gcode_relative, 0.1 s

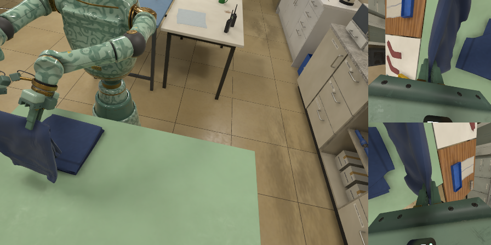R 711 -81 1126, 58 5 -81, 81 1 58, 8. L 707 85 1137, 58 -19 -79, -81 1 -59, 8. Base. Camera 1090 595 1756, -67 -4 -74, -22 97 14

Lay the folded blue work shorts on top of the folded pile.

T1 G91 G1 X0.0 Y0.0 Z0.0 A0.0 B0.0 C0.0 S4.0
T2 G91 G1 X0.0 Y0.0 Z0.0 A0.0 B0.0 C0.0 S5.5
